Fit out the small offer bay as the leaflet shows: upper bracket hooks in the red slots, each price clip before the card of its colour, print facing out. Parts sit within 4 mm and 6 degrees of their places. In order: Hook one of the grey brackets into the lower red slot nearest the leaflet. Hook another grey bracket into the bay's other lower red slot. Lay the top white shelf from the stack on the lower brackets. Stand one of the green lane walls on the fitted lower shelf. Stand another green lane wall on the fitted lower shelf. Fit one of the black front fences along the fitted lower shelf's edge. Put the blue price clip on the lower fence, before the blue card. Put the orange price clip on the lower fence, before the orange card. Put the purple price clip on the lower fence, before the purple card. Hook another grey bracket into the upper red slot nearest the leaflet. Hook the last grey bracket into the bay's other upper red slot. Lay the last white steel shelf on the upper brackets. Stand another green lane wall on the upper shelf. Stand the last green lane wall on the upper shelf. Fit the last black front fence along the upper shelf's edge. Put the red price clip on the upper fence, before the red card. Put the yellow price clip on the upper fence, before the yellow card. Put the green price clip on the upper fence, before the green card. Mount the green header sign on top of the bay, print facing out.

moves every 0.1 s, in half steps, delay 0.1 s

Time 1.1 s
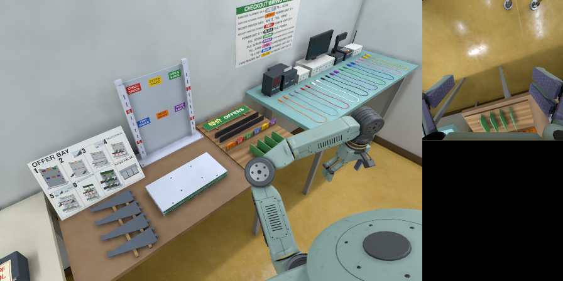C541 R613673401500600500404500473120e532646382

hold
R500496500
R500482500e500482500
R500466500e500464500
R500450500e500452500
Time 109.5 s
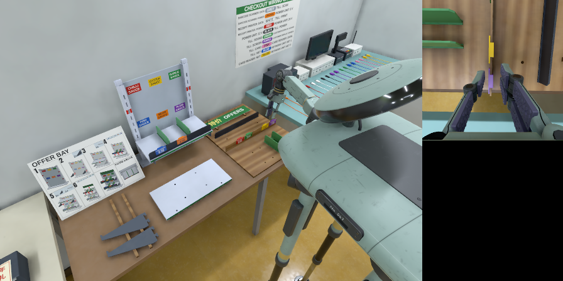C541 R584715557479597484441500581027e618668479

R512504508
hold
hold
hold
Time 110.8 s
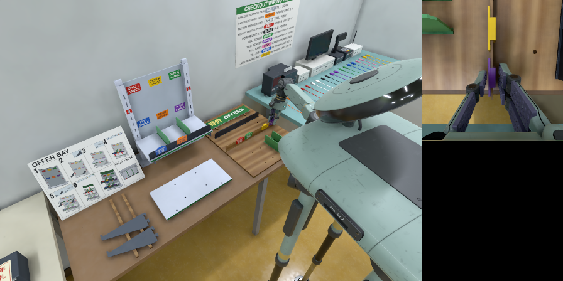C541 R588729559479597484442501581021e617674480

R500500500
hold
hold
hold
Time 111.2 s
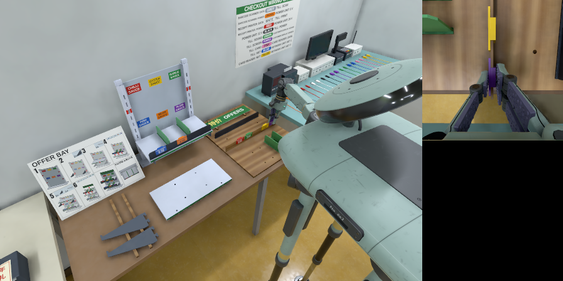C541 R588729559479597484442501581011e617674480

hold
hold
hold
R499474501
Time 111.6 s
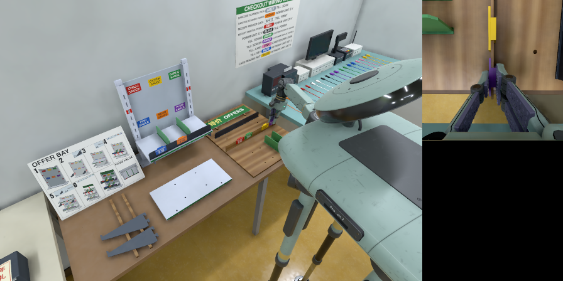C541 R588729559479597484442501581010e617674480

R496448499
R483436492503500500500
R464442481504500501500
R432450465506500505500
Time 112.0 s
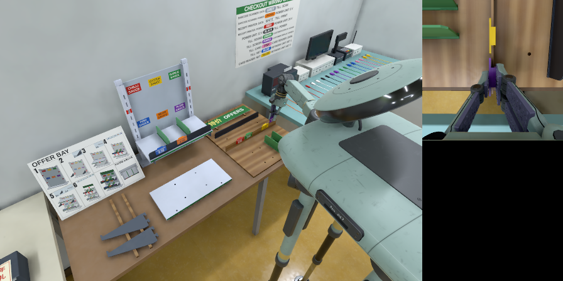C541 R586721558479597485442500581010e617670480

R402452450509500508500
R388454442509500508500
R382450440507500507500
R383450438503500505500
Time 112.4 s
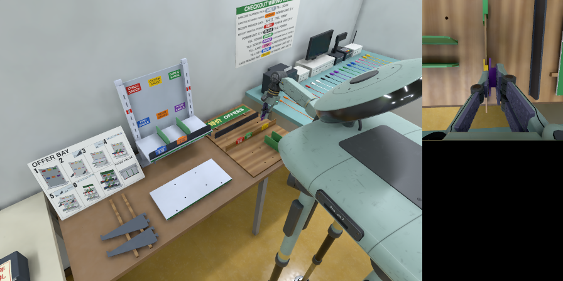C541 R569711549476597491442493581010e624668476

R385448440502498504500
R385446440499498501500
R385442440496500499500
R386442441493500496500
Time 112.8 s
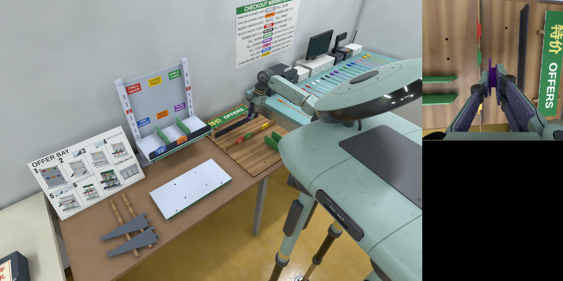C541 R546700537474596493441490580010e621664477

R391446442493500496500
R388450442493500496500
R384454441494500497500
R379462440496500499500
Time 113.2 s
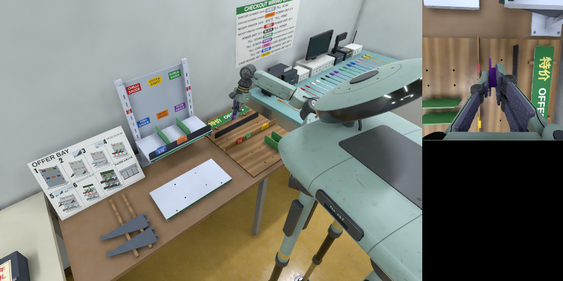C541 R523689525477597489441496581010e607656482

R381470441499500499500
R378478441499500499500
R377484443
R384492447
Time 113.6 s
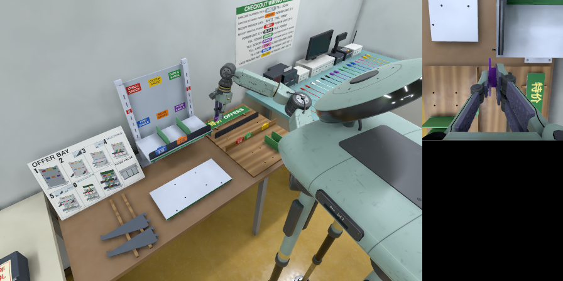C541 R498682513479597486441499581010e589650485

R404500454
R442520472
R471532487
R493526499
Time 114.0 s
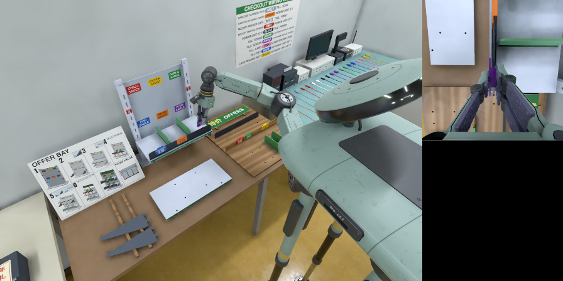C541 R478682503480597487441499581010e573649484

R499512499
hold
hold
hold
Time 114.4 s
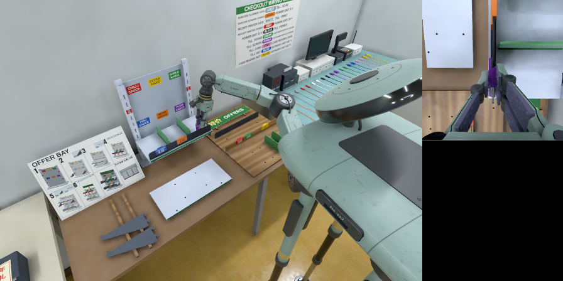C541 R477686503479597486441499581010e573651485

R501504501499500501500
R501508501
R500510503497500500500
R501510501
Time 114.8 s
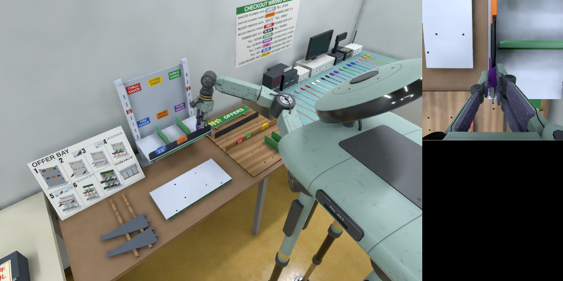C541 R477687503478597486441499581010e574651485

R500510500
R499510501
R497512503
R499512501
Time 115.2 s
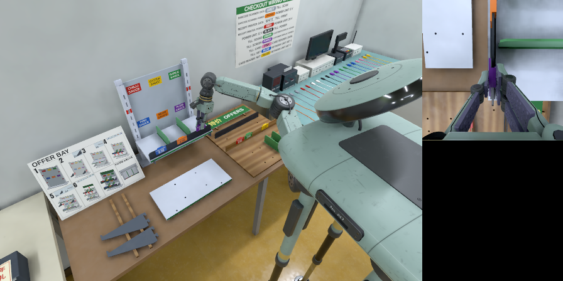C541 R477689503479596485441500581010e574652485

R500512500
R500510500
R500512500
R500512500
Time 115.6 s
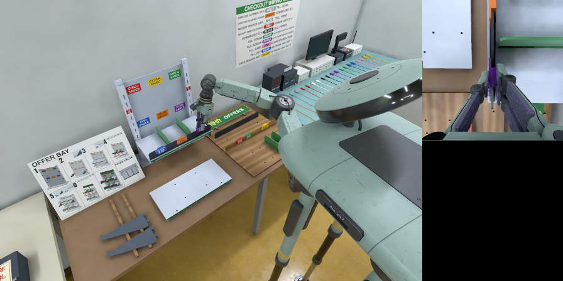C541 R477691503479597485441500581010e574654486

R500512500
R500512500
R500514500
R501510501
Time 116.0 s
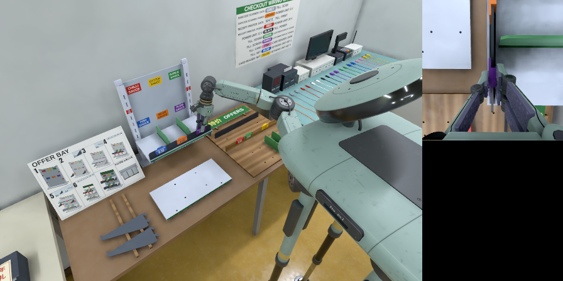C541 R477694503478597485441499581010e574655486

R501506501
hold
hold
R500500500500500500517
hold
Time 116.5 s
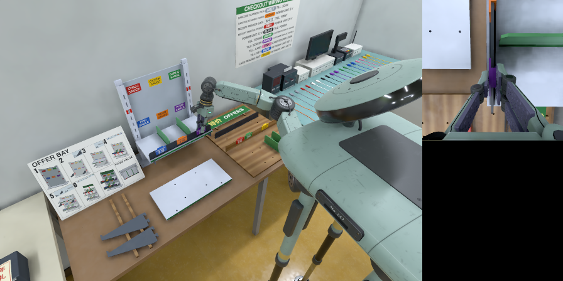C541 R477695503478596485441499581010e575656486

R500498500
R500490500
R500464500
R498440493501500501540
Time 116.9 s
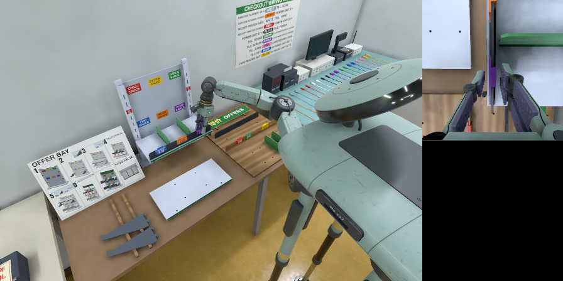C541 R477694504478596485441499581027e575655486

R494438459502500504540
R489452420505502507540
R486476390506502508535
R485492376508502510500
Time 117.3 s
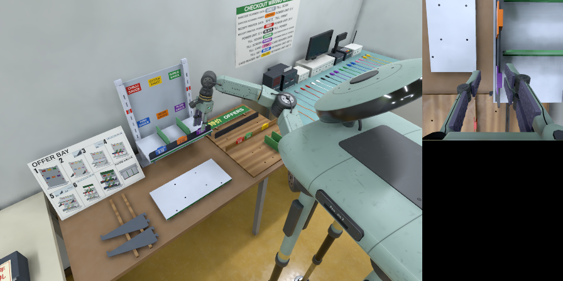C541 R476683496476596487442497581045e576650485

R483508369505502507500
R482516371502502504500
R480526369499500499500
R479536374497498495500
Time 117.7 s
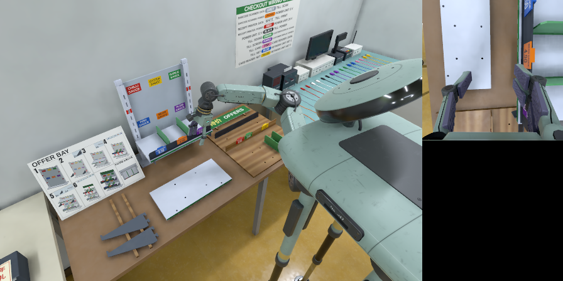C541 R473684470471595492444490582072e578646484

R478546378495498490500
R480548385494498486500
R484542405495498488500
R489532428495498490500
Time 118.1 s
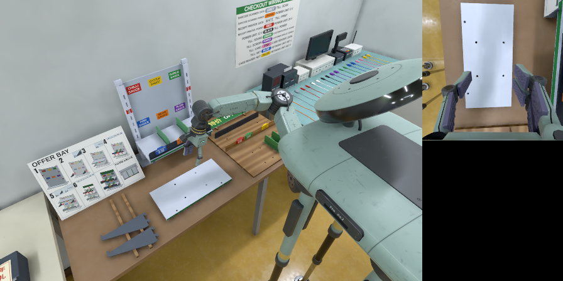C541 R469692445477597489443495582072e567644482

R494518462
hold
hold
hold
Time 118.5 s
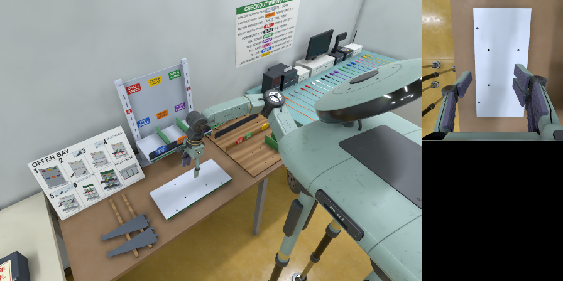C541 R467697435482598488442499581072e560644481

B501502501
B506507503
B512515506
R497502500 B519523509
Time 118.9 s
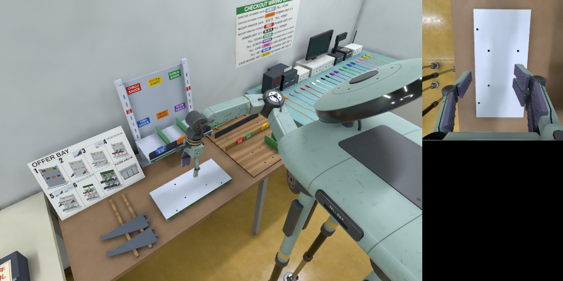C541 R466696435481597487441499581072e559644481

B524530511
B528536513
B531539515
B533541516
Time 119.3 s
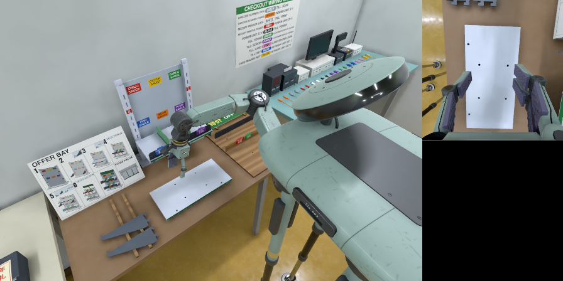C541 R449696434482597487439499579072e540644484

B533541517
B532540516
B529537514
B526533512
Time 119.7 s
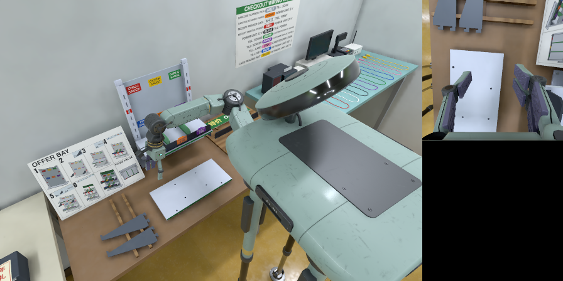C541 R424697432483597486435500576072e513644486

B521526510
B515519508
B509511505
hold
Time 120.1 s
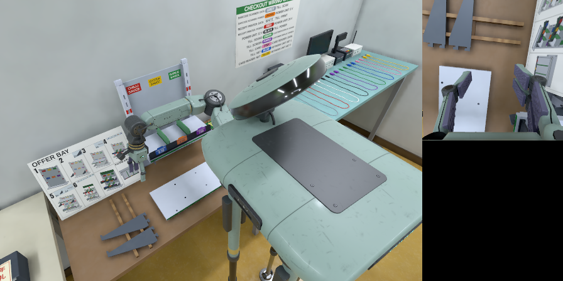C541 R407697431483597485433500574072e494644487

hold
R501500501500500500500
R500500500
hold
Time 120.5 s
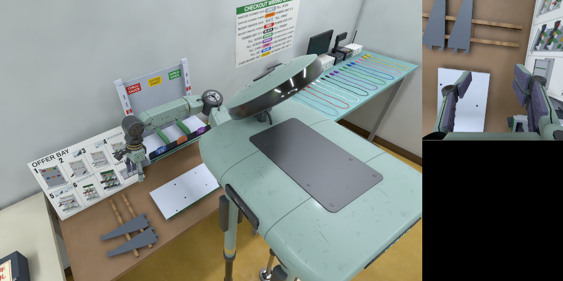C541 R406696430483597485433500574072e493644487

hold
hold
R493512475500502500500
R487526448501504499500
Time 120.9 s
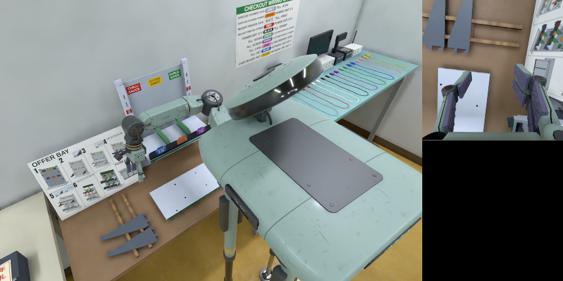C541 R405697430483597485433500574072e493644487

R479538419503506497500
R475546402503508497500
R473550392501508499500
R473552392501508499500
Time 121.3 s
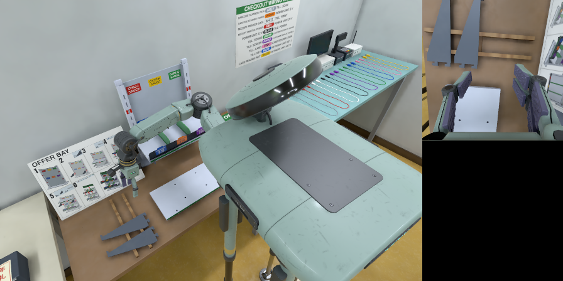C541 R401705413485598487436500577072e481643481

R473550395501508499500
R475548399501506499500
R478538416501506499500
R485528438
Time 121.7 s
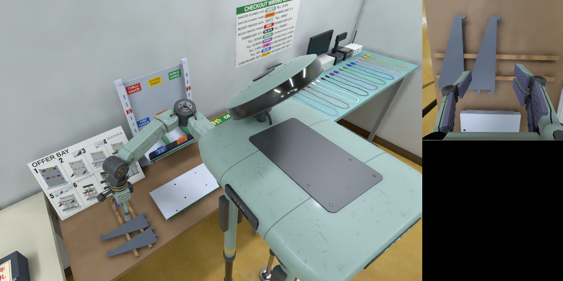C541 R396715392486598489440500580072e464644469

R493514469
hold
R500500500500502500500
hold
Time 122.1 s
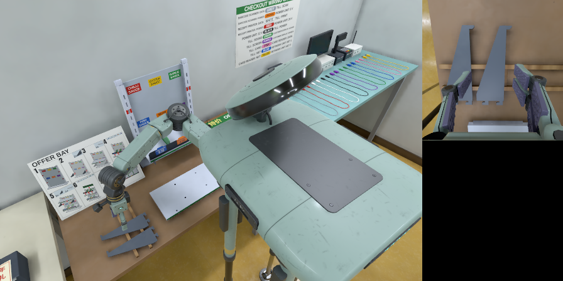C541 R395718386486598490441500581072e457646464

hold
R509526508505498491500
R519552515512498484500
R522568517515500481500
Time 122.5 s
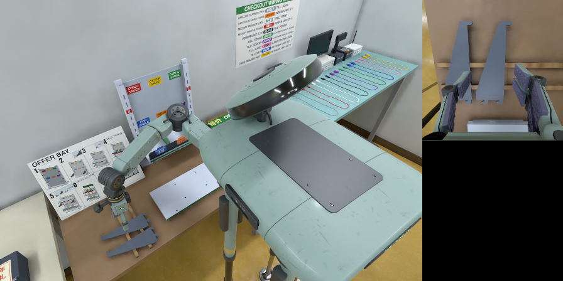C541 R396721387490599493441500581072e457646463

R519568515513500482500
R513562509508500488500
R507550504
R501528501
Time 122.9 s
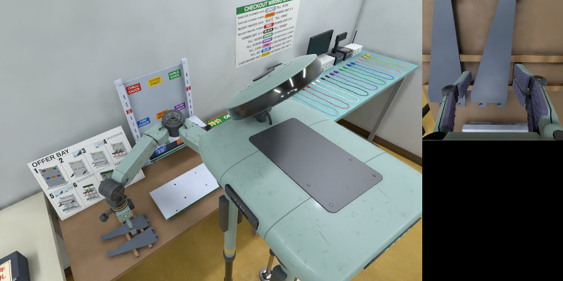C541 R399734390500600500441500581072e452651460

R500508500
hold
R500500500500500500479
hold
hold
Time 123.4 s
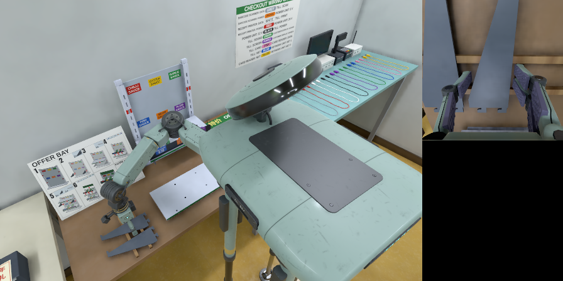C541 R399737390500600500441500581072e452653460

hold
hold
hold
hold
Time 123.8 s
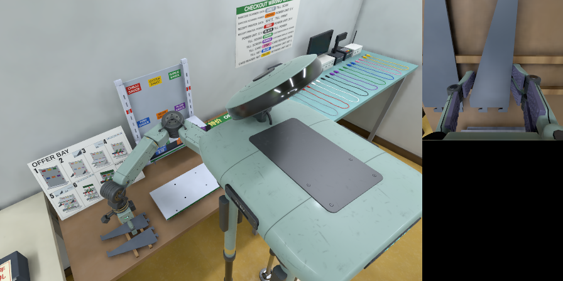C541 R399736390500600500441500581062e452653460

hold
R501478501499502499500
R502454504497508497500
R502444518494524492500
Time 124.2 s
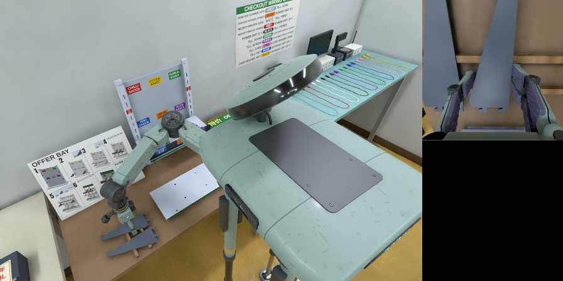C541 R399735390501600500442501581062e452652460

R506448532489542482500
R508456542483558477500
R508456545482566475500
R510456549482568473500
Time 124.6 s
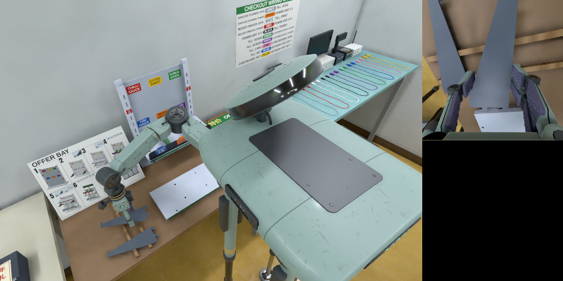C541 R400725395509599491466512593062e457649465

R510456549482568473500
R510456546482566473500
R510456546482566473500
R510454546481566470500
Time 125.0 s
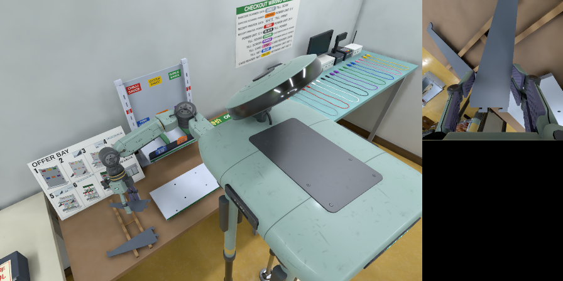C541 R402716405519594471516526595062e466649473

R508454545480564469500
R508450545480564469500
R509450543478564467500
R509448543477564466500
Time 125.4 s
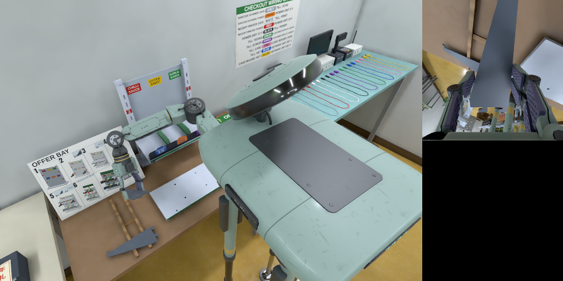C541 R404706414519584449563529572062e476649480

R508446542475562464500
R508444542477560463500
R511442542475560462500
R511442542474560460500
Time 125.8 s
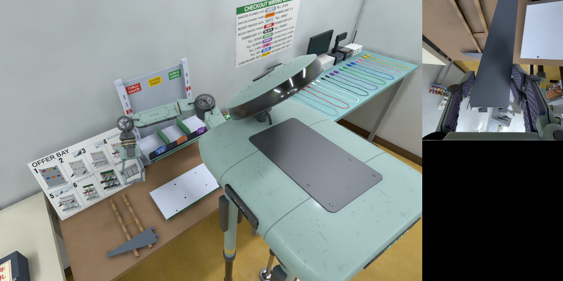C541 R406695423511570430593518533062e487648486

R509444541471558460500
R509444541471556460500
R509448541468554461500
R508450545467552459500
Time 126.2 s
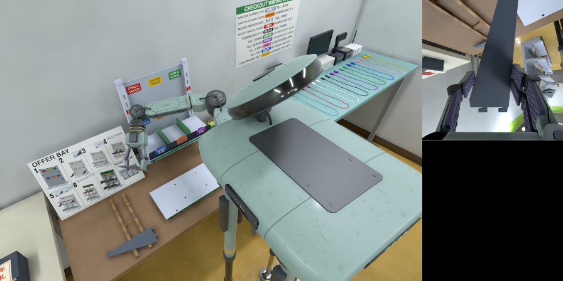C541 R408684431496554416599492490062e500646490

R505454548464552459500
R507458549461550460500
R506462551460548461500
R506464554457546461500
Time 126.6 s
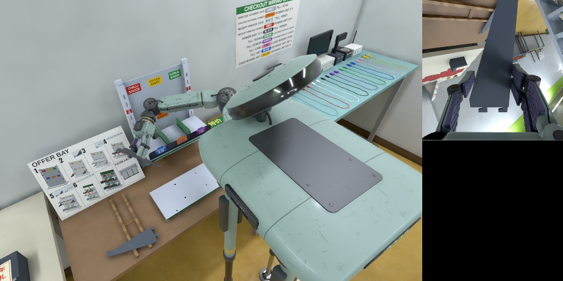C541 R409674441477536410583459462062e514645491

R504468555457546461500
R504474555454544461500e561494495
R502476558451544462500
R502480558451542464500
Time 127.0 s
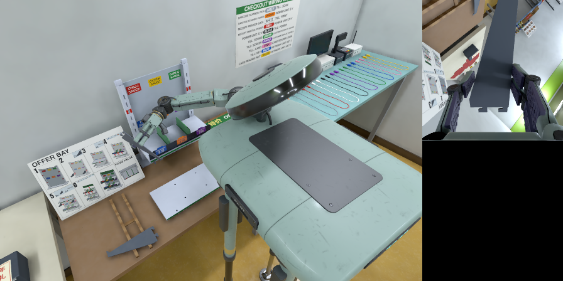C541 R410668452454518413552426458062e527644491

R502480561449544465500
R503482559449542465500
R502482561450542466500
R498486560457536470500
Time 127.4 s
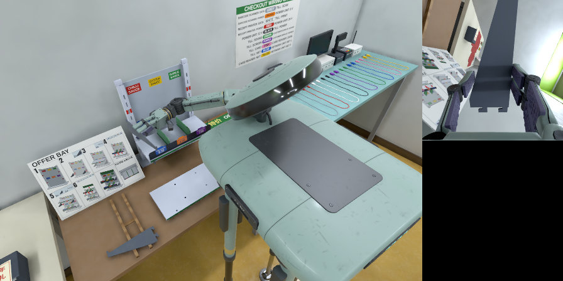C541 R410664464432504426520405477062e538643489

R490490556469526478500
R480496549481514488500
R476500545491508495500
R483502525
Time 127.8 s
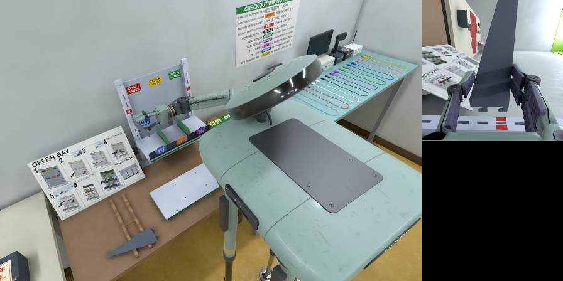C541 R408662476419500441500400499062e542641487

hold
R500498500
hold
hold
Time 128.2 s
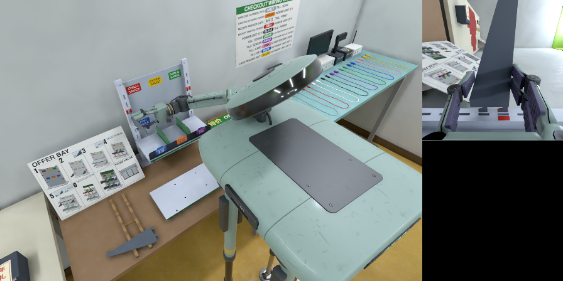C541 R406662479419500442500400500062e540641488

hold
R499498501
R499498504497500500500
R497498506
R496498507
